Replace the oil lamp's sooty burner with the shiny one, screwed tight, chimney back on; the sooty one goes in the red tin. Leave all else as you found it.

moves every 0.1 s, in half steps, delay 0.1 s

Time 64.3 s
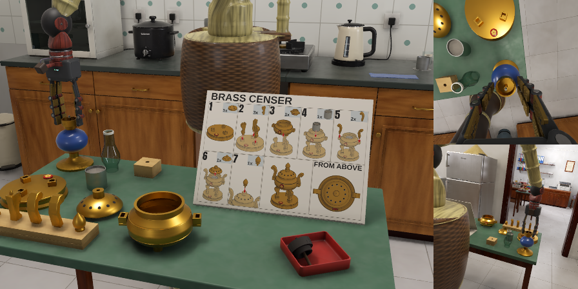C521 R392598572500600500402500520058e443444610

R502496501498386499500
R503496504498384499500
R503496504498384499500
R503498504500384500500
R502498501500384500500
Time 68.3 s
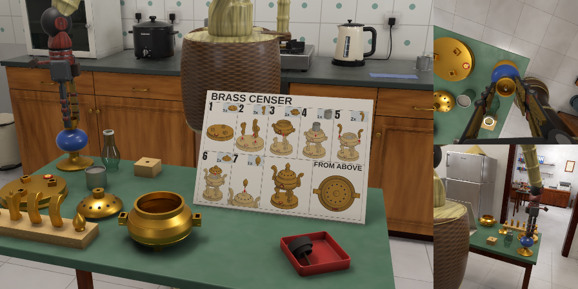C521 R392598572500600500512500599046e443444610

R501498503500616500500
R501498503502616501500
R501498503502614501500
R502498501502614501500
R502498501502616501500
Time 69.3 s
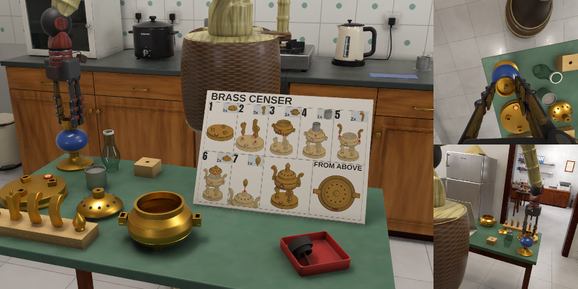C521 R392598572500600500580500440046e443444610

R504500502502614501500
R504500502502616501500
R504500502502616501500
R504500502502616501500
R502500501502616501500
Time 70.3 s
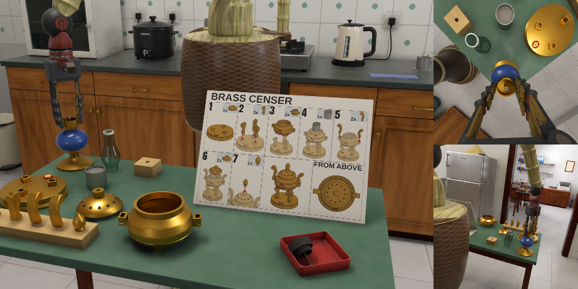C521 R392598572500600500408499460046e443445610

R504500502500616500500
R502500501501616498500
R502500501501616498500
R502500501500608500500
R502500501500568500500
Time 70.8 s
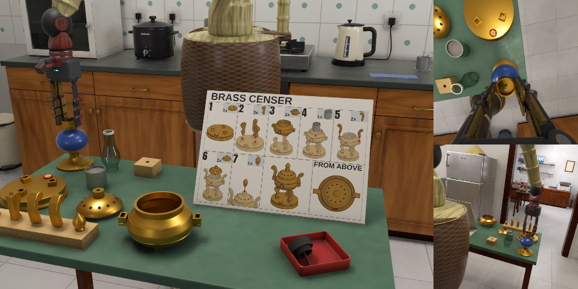C521 R392598572500600500418500558046e443445610

R502500501500526500500
hold
hold
R504498502500500500500
hold
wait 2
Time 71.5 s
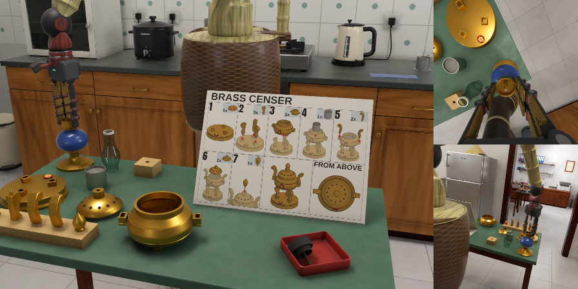C521 R392598572500600500426500567046e443445610

R504496502
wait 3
R504496502500500500512
R504498502
R501500503
hold
R502498501498492499500
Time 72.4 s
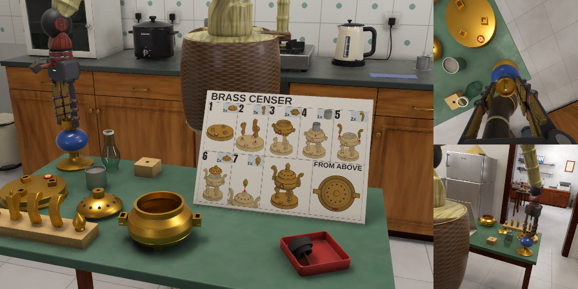C521 R392599572500600501426500567054e443445610

R502496501498454499500
R501496503499412502500
R501496503499388502500
R504496502500384500500
R504498502500384500500
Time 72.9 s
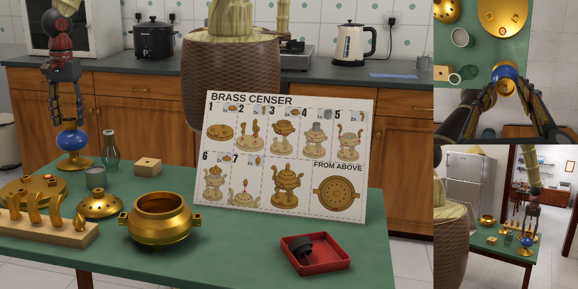C521 R392599572500600500400500500058e443445610

R502498501498384499500
R501496503498384499500
R501496503500384500500
R503496504500386500500
R504498502500386500500
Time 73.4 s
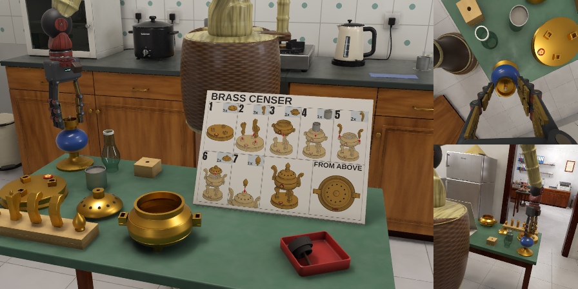C521 R392599572500600500450500413058e443445610

R502498501500384500500
R502498501500384500500
R501496503500384500500
R503496504498386499500
R503496504498386499500
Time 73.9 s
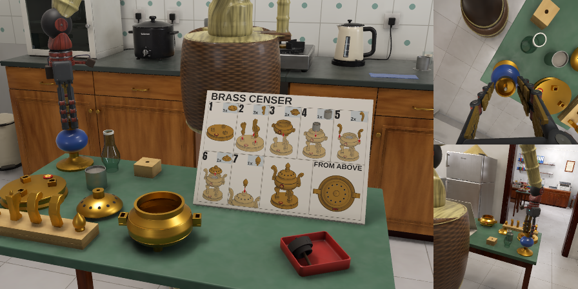C521 R392599572500600500550500413058e443445611

R504498502500384500500
R502498501500384500500
R504498502500384500500
R503498504500384500500
R503496504500384500500
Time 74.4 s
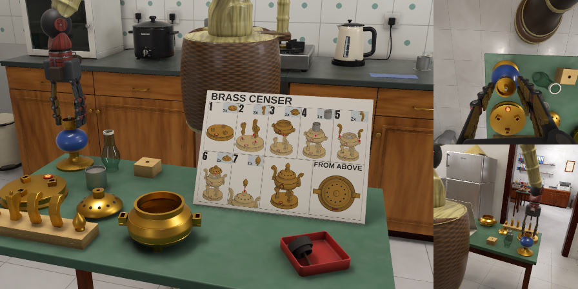C521 R392599572500600500600500500058e444445610

R502496501498386499500
R502496501498386499500
R502498501497384501500
R504498502499384502500
R503496504500384500500
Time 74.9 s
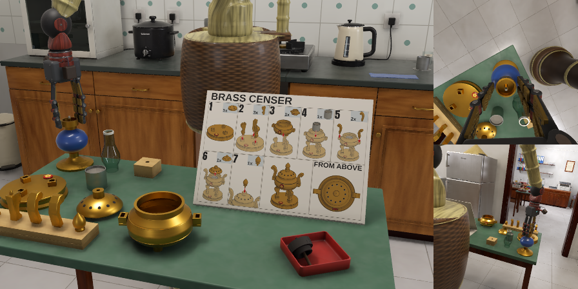C521 R392599572500600500550500586058e444445611

R503496504500384500500
R501496503498386499500
R502498501498394499500
R502496501500432500500
R504496502500472500500
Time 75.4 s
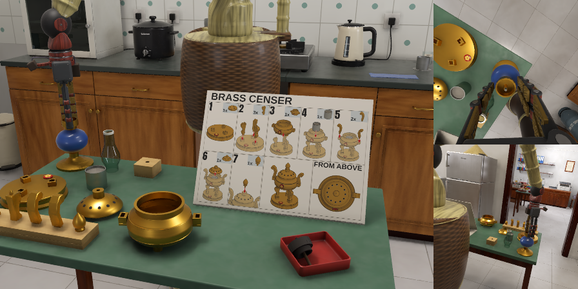C521 R392599572500600500465500594058e444446611

hold
R501498503499500502480
R501498503
R502496501500502500500
hold
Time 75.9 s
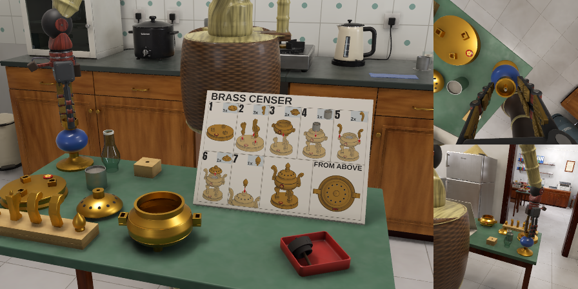C521 R392599572500600500460500592058e444446611

hold
hold
hold
R504498502
hold
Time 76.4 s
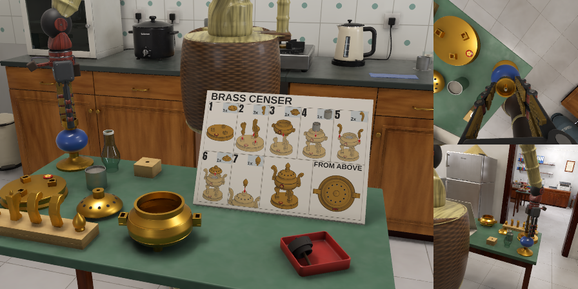C521 R392599572500600500461500592046e444445611

hold
R504498502500508500500
R504498502500546500500
R504498502500588500500
R504498502500610500500
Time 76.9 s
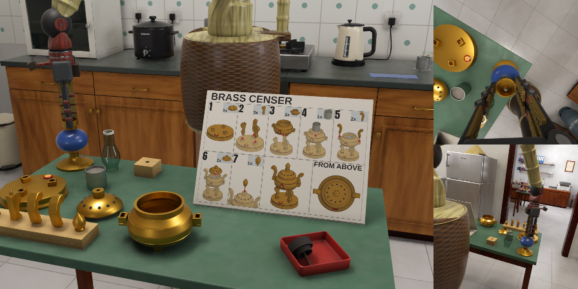C521 R392599572500600500491500600046e444445611

R504498502500616500500
R504498502500616500500
R504498502500616500500
R504498502502616501500
R502498501502616501500
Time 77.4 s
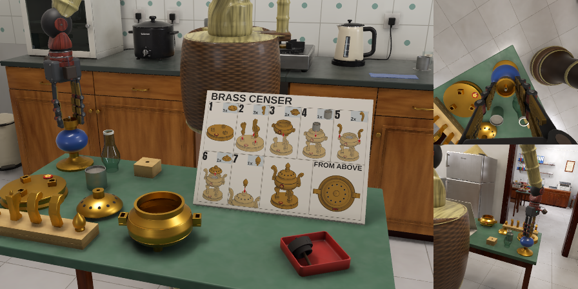C521 R392599572500600500581500558046e444445611

R502498501500616500500
R502498501500616500500
R502498501500616500500
R502500501500616500500
R502500501500616500500
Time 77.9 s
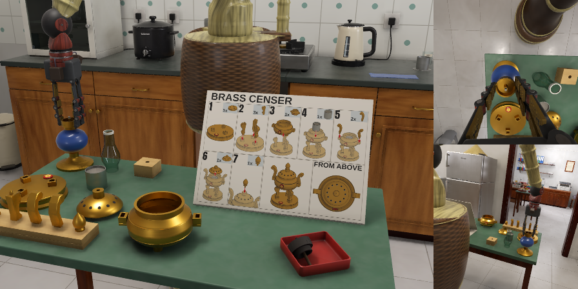C521 R392599572500600500591500459046e444446611

R502500501500616500500
R502500501500616500500
R502500501500616500500
R502500501500616500500
R502500501502616501500
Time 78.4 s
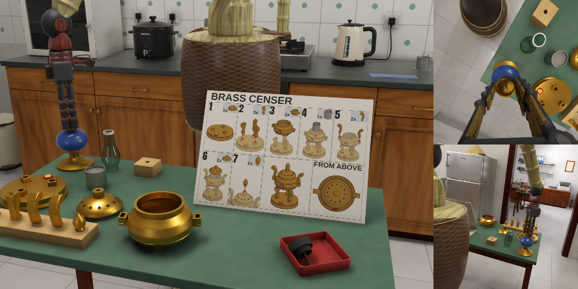C521 R392599572500600500509500400046e444446611

R502500501502616501500
R502500501502614501500
R501500503502614501500
R501500503502616501500
R501500503502616501500
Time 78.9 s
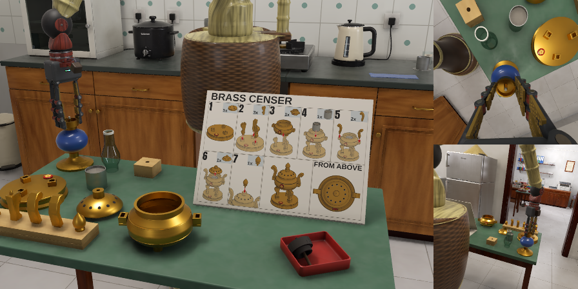C521 R392599572500600499419500442046e444446611

R501500503502616501500
R501500503500616500500
R501500503500616500500
R502500501500614500500
R504500502500608500500
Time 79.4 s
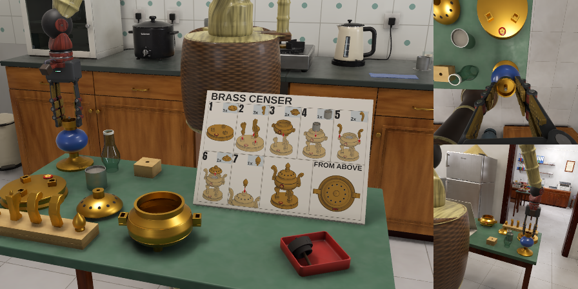C521 R392599572500600500409500541046e444446611

R504500502500570500500
hold
hold
Re487510482
hold
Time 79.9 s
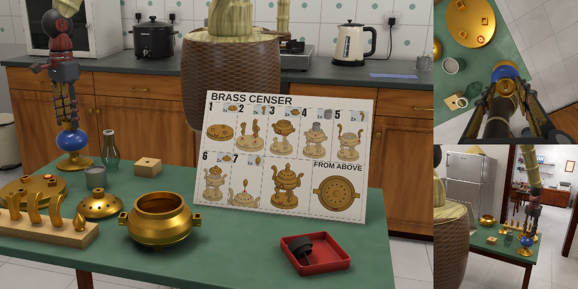C521 R392599572499600500426500567046e444446611

hold
R504496502500500500500
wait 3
R504498502500500500512
hold
hold
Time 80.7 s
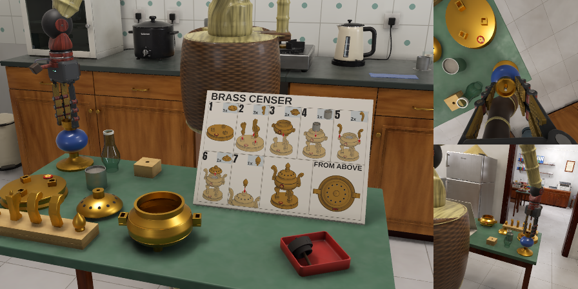C521 R392599572499600500426500567046e444446610

R504498502501492498500
R503498504500456500500
R501498503500418500500
R503498504500400500500
R502496501498396499500
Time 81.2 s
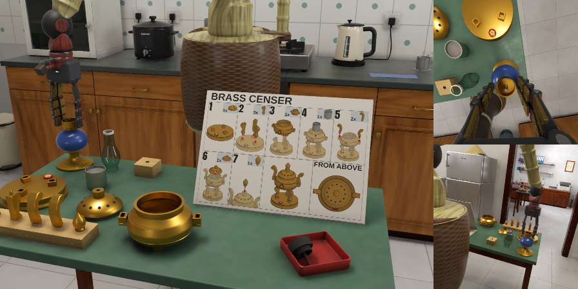C521 R392599572500600500403500525058e444446610

R501496503498396499500
R501496503500396500500
R503498504500396500500
R504498502500396500500
R502496501498396499500
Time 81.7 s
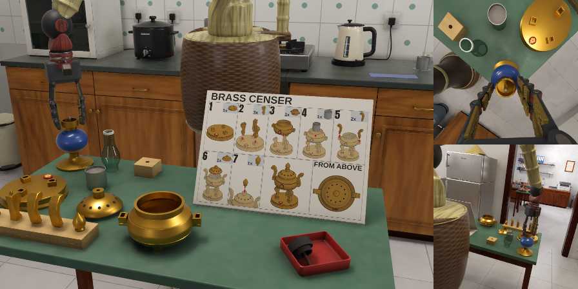C521 R392600572500600500423500437058e444446610

R502496501498396499500
R501496503500396500500
R501498503500402500500
R502496501500438500500
R503498504500476500500
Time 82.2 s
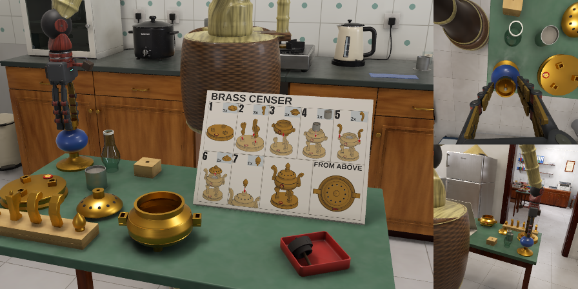C521 R392599572500600500495500400058e444446610

hold
R504498502500502500480
R502496501
hold
hold
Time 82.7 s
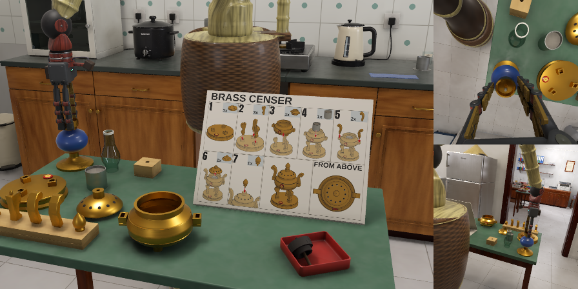C521 R392599572500600500496500400058e444446610

hold
hold
hold
hold
hold
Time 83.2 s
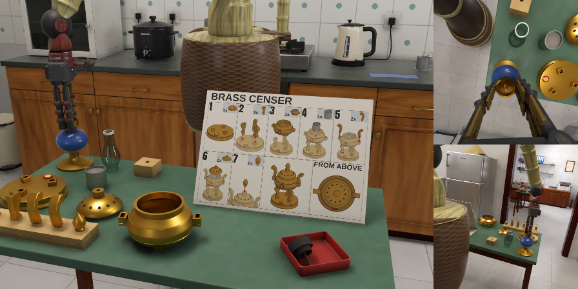C521 R392599572500600501496501400046e444446610

R502496501499500502491
R502498501499506502500
R502498501499542502500
R502498501500580500500
R502498501500602500500
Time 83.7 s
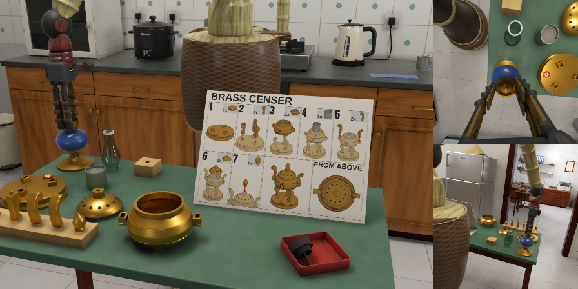C521 R392599572500600500468501405046e444446610

R502498501499606502500
R502498501499606502500
R502498501499598502500
R502498501499568502500
R502498501500536500500
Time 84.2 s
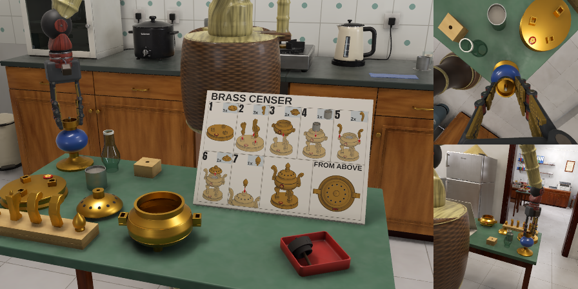C521 R392599572500600500408500462046e444446611

R502498501500520500500
R502498501499516502500
R502498501500512500500
R502498501500508500500
R502498501501506503500
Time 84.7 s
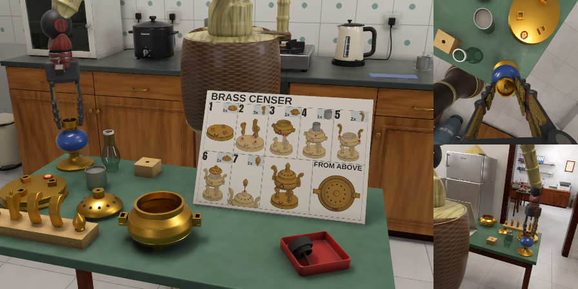C521 R392599572500600500403500474046e444446611

R502498501500506500500
R502498501500504500500
R501498503499504502500
R501498503499506502500
R504496502500500500500
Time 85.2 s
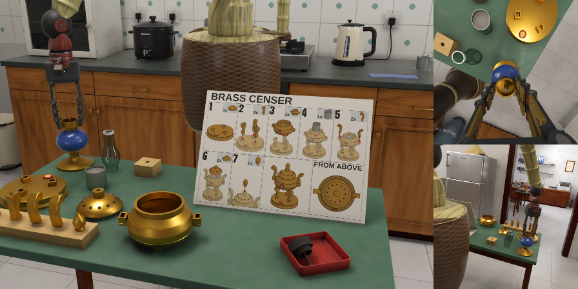C521 R392599572500600500402500478046e444446611

hold
hold
hold
hold
R504496502500506500500
R504496502500514500518
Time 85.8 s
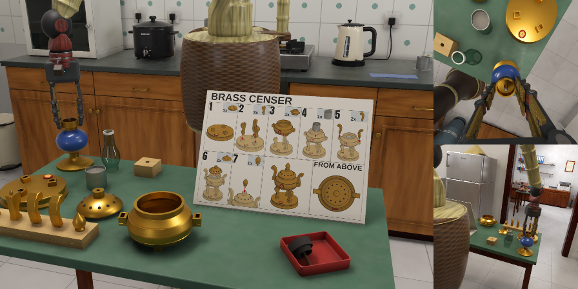C521 R392599572500600500402500479046e444446611

R502496501500514500500
R501496503
hold
hold
hold
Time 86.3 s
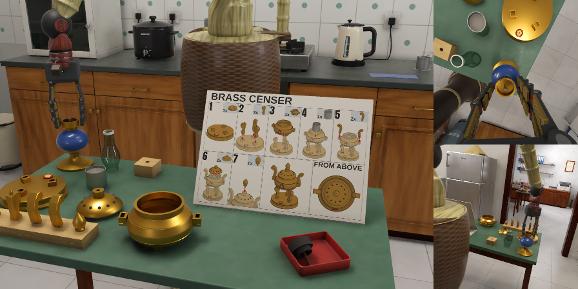C521 R392599572500600500401500485064e444446611

R504496502
R504482502
R504462502
R505438503496500500500
R513428505491502500500
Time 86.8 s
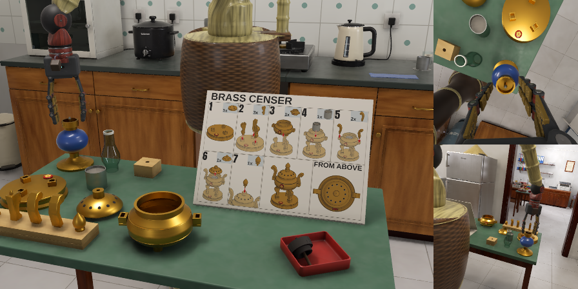C521 R392593572500600499401500485064e446441613

R527440505480506498500
R540464506469508499500
R545490509464508499500
R545502509462508498500
R545512509462510498500
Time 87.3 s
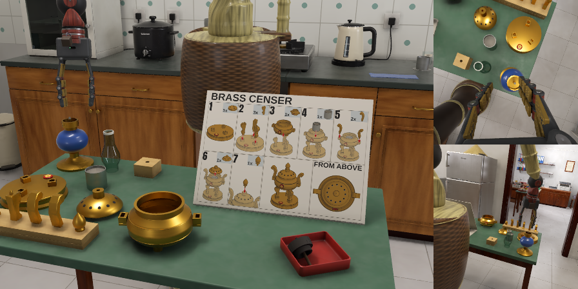C521 R401585573500597474400498491064e452432624

R544514510462510500500
R546514511460510499500
R547512510460510499500
R545512509460510499500
R544512508462510500500
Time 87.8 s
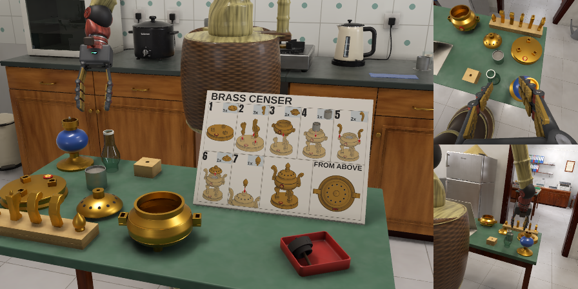C521 R413589575497582443400497501064e460440637

R544514508462510500500
R544514508463510501500
R539514508466508500500
R532514504470506500500
R524524497479506500500e476550494
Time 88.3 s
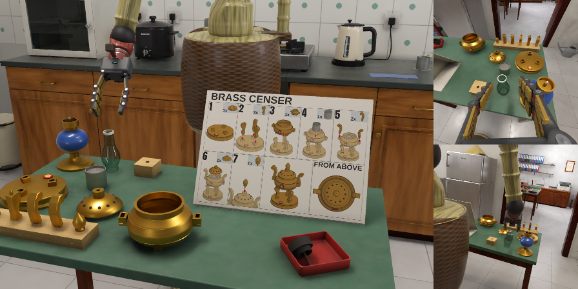C521 R422592576493562422400499509064e462452644

R515534492487504500500e469546481
R507532490
R504524493
R502508496
hold
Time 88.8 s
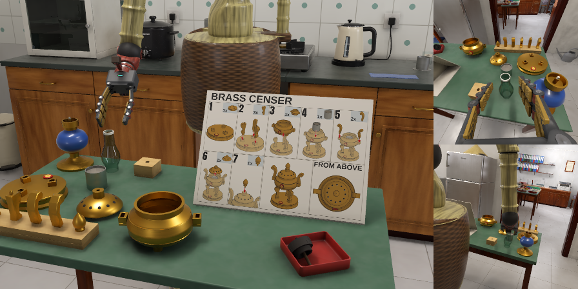C521 R424600574492557418401500510064e458460642

R504498502
hold
hold
hold
R500504491
R499512481e487516473
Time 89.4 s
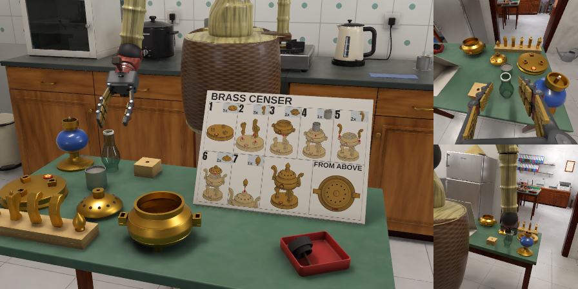C521 R424600574491557418401500510064e457461641

R500520470e480522462
R497522464e480524457
R500522466
R500516470
R502510480
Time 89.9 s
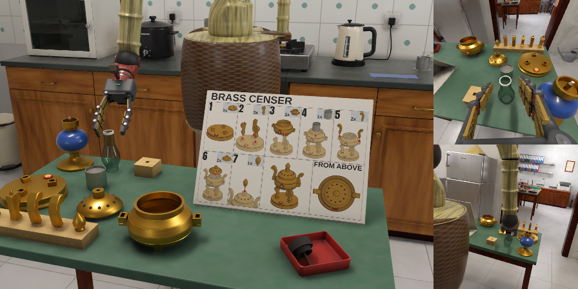C521 R423606565492557418401500510064e454466634

R502508488
R500504496
hold
hold
R504496502500500500461
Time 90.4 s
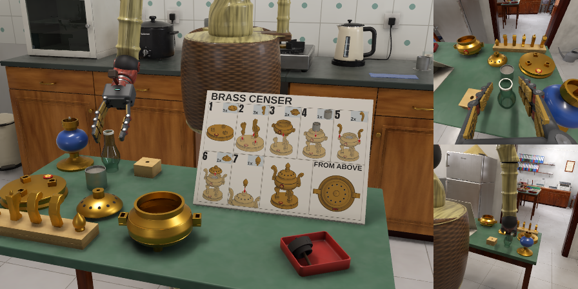C521 R423607562492557418401500510064e454467632

hold
hold
R501498503
hold
hold
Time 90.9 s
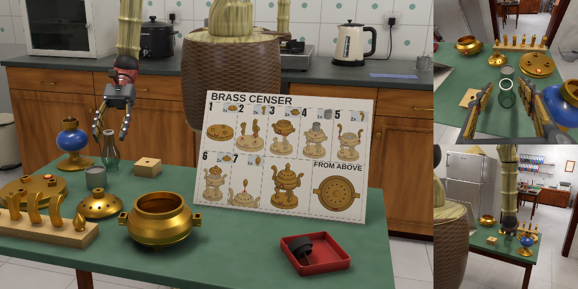C521 R423607562492557418401500510057e454467632

hold
hold
hold
hold
R504494502
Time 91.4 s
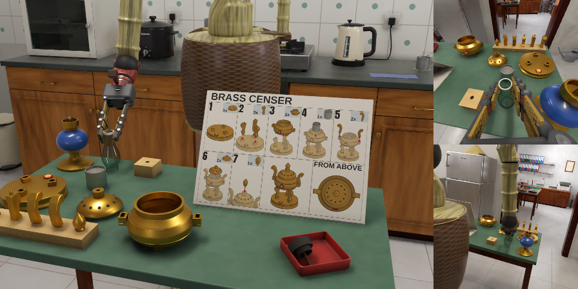C521 R423607562492557418401500510030e454467632

R504482502
R501470503
R501460503
R502458501
R500464500
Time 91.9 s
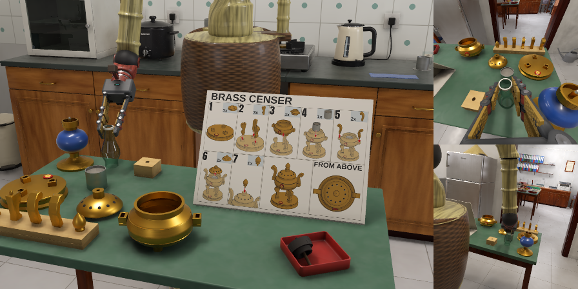C521 R423603562491557418401500510030e455463633

R502474501
R504486502
hold
hold
hold
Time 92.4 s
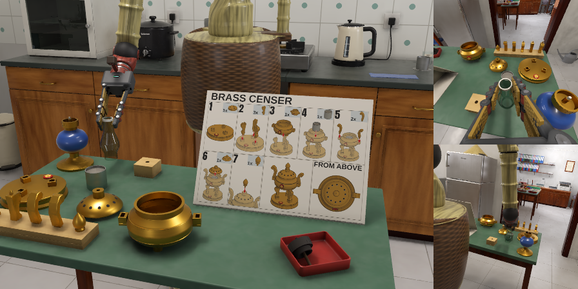C521 R423597562492557418401500510030e457458634

R501480503
R501460503
R498436504
R495422504
R485406508500502500500
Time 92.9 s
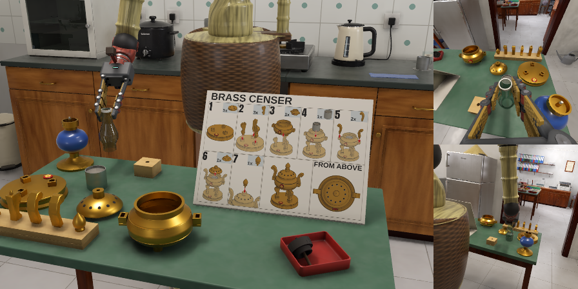C521 R422586563491557418401500511030e462449636

R473398513498506499500
R453400520498508499500
R438412526500512500500
R422434531500514500500
R414454533500516500500
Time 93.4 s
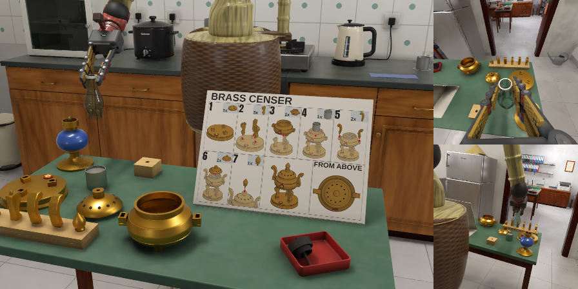C521 R409563568484557419402500519030e468433644

R418476533500516500500
R427488529500514500500
R452508522500510500500
R471522516499508502500
R491528509
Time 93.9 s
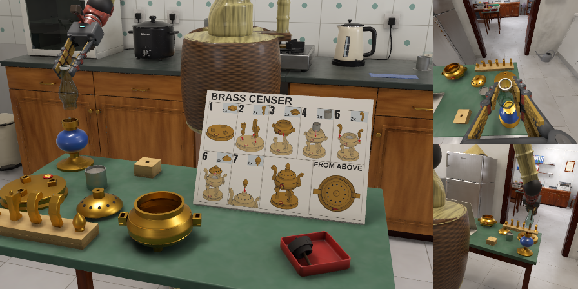C521 R393562573477557421404501528030e463433646

R500520504
R504512502
hold
hold
hold
